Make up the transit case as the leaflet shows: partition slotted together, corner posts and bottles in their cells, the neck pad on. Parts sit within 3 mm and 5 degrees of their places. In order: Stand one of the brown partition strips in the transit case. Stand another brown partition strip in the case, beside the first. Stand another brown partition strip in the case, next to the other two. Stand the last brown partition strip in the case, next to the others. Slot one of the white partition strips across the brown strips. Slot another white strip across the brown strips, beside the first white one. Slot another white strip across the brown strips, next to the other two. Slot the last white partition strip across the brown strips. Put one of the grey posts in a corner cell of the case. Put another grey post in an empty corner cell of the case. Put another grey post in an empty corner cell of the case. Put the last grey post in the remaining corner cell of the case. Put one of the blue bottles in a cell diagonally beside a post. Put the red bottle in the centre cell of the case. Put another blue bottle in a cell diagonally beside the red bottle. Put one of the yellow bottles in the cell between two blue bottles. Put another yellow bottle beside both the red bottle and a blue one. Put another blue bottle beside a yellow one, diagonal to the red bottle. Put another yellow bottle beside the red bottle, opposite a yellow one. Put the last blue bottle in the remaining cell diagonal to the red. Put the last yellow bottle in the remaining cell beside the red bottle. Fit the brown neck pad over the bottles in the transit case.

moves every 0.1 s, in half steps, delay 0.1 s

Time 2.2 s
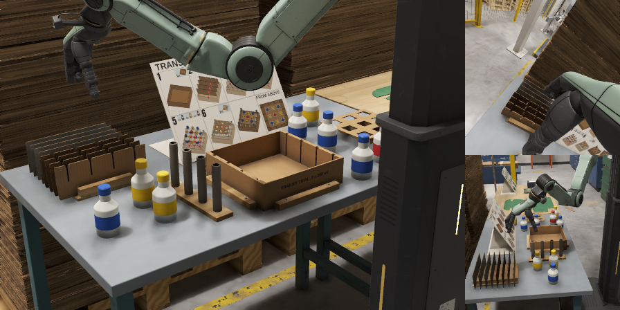C524 R407621629500600500448500585115t519487648i527625649m505626650r484626645e503603602

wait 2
Ri501500500m501500500r500488501
Ri502500500m502500500r500451492
Ri503500500m502500500r502430465
Rm502500500r503440438
Rr504472445
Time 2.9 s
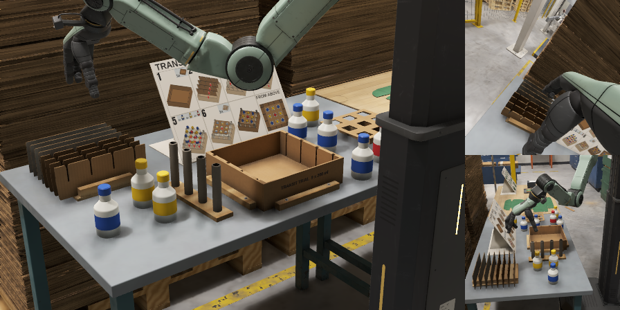C524 R407621629500600500448500585115t519487648i530625649m507626650r484563624e503603602

hold
Rr500500491
hold
B496500500
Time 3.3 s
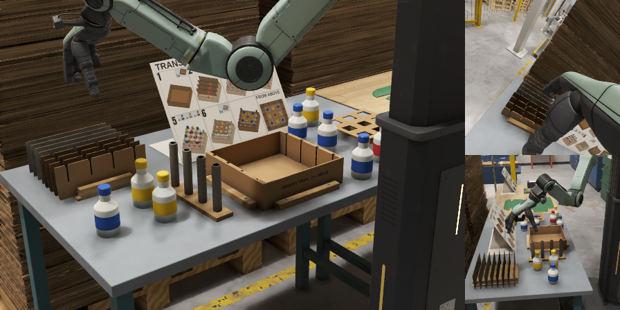C524 R407621629500600500448500585115t519487647i530625649m508626650r487548581e503603602

B486500500
B473500500
B462500500
B454500501
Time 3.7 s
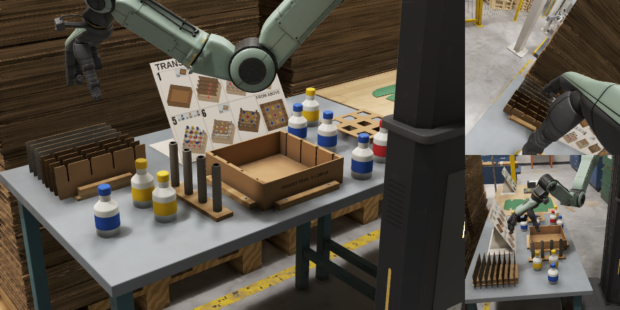C524 R411622623500600499448501585115t519487647i530625649m508626650r487548580e509603593

B450500501
B450500500
B453500500
B461500500
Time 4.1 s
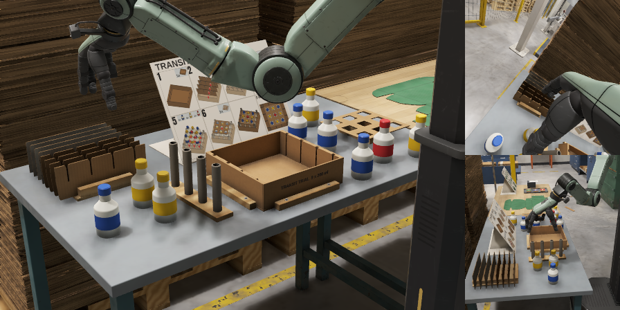C524 R421621605500600500448500585115t519487647i530625649m508626650r487548580e517603578

B472500500
B485500500
hold
hold
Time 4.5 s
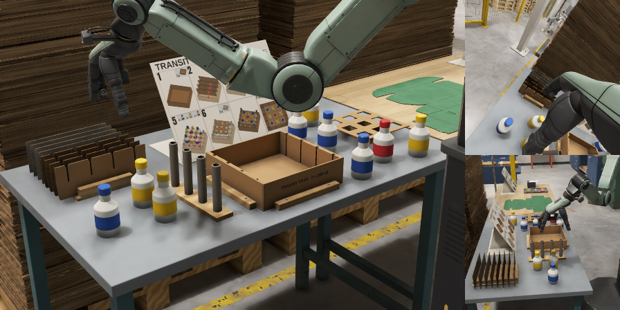C524 R429621593500600501448499585115t519487647i530625649m508626650r487548580e524603567

hold
hold
hold
hold
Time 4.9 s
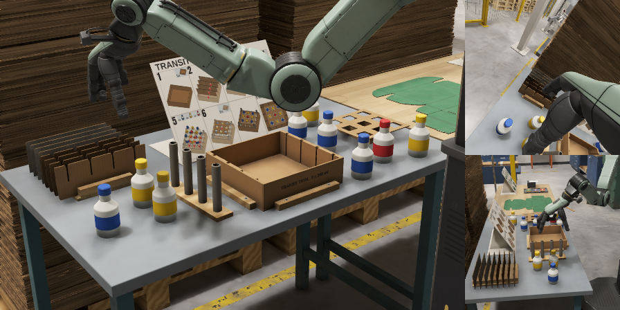C524 R428622595500600500448500585115t519487647i530625649m508626650r487548580e524603567

hold
hold
R497500508t500503501i500494501m500497500
R496498514502500500500t500507501i500491501m500493500
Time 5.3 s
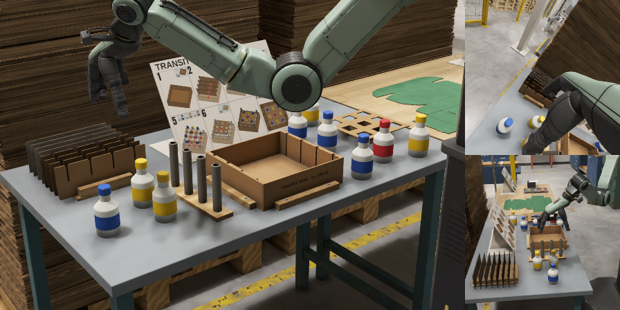C524 R428621595500600500448500585115t519487647i530625649m508626650r487548580e524603568

R495498519504500503500t500510501i500489500m500490500
R492498525504498503500t500510500i500490500m500489500
R489498533504498503500t500510500i500490500m500489500
R487498536505498505500t500510500i500490500m500489500
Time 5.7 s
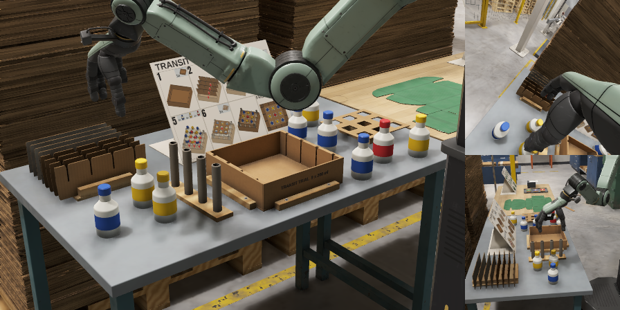C524 R426621600499600502447497585094t520499649i530611650m508614650r487548580e523603570

R488498539505498505500t500511500i500489500m500489500
R488498543505500505500t500511500i500489500m500489500
R485498544505500505500t500511500i500489500m500489500
R485498544508498503500t500510500i500489500m500489500
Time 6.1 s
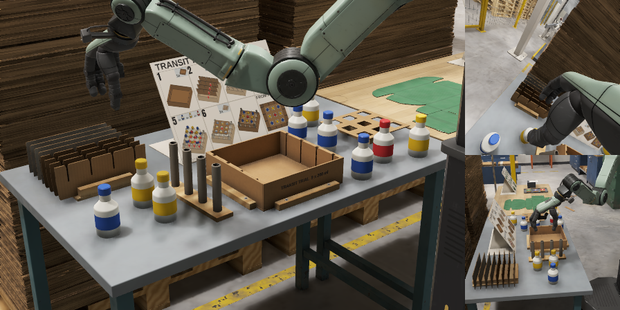C524 R423621609496600506446492584067t520512649i530597650m508600650r487548580e523602573

R485498544508498503500t500510500i500489500m500489500
R486498542505498505500t500509500i500489500m500489500
R486500542505498505500t500509500i500489500m500490500
R486500542507498505500t500510500i500489500m500489500
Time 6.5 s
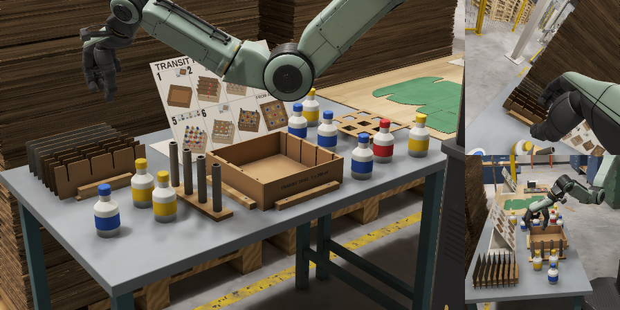C524 R419620619493599511445487583041t520524649i530583650m508586650r487548580e522600577

R486500542507498505500t500510500i500494500m500489500
R487500545505498505500t500511500i500494500m500495500
R487502545505498505500t500509500m500495500
R486504542507498507500t500504500
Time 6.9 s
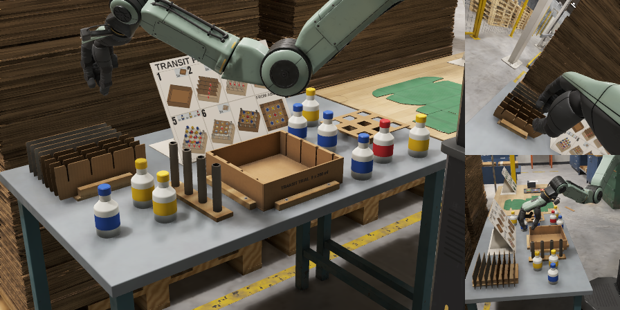C524 R416620629490598515444482581019t520536649i530573650m508575650r487548580e521599581

R486508542507500507500m500499499
R486510540507500505500t500504499i500497499m500497499r500500498
R488512541507498505500t500502500i501500500m500499500r500501500
R488514539505498505500
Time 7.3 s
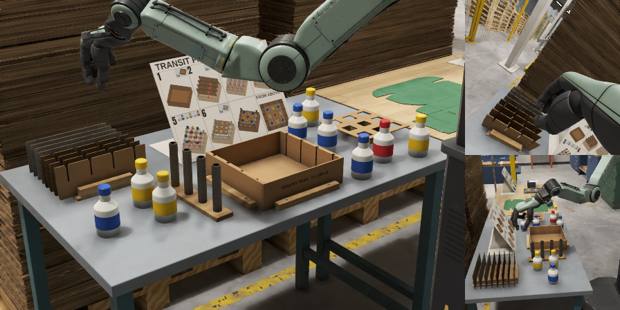C524 R413622639486597520444476580011t520540649i530570650m508572649r487548579e521598584

R489516537505498505500i500501500r500500501
R491514533505498505500
R492514525
R493510519504500503500
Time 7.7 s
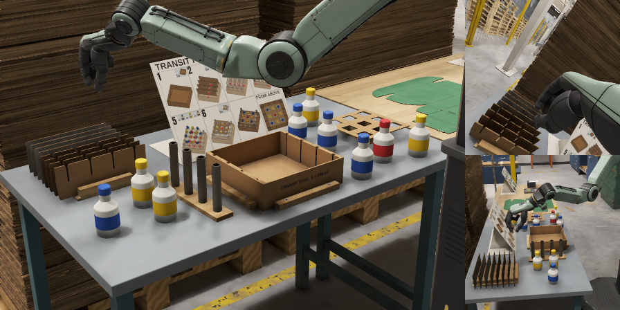C524 R410625646484596523444472578012t520541649i531571650m508572650r487548580e521597586

R496508516504500503500
R497504510
R499502506
hold
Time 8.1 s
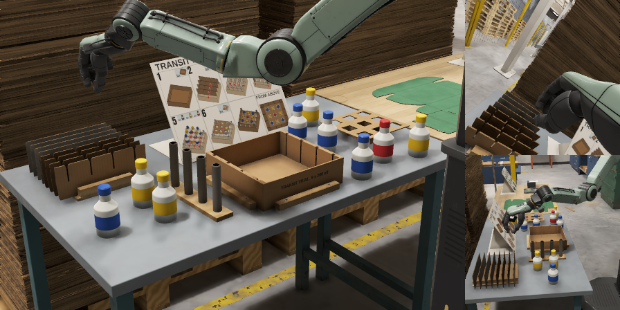C524 R409627650482595525444470577012t520541649i531571650m508572650r487548580e520596588

hold
hold
R500502498
R500512498e502514498
R500524500e502528500
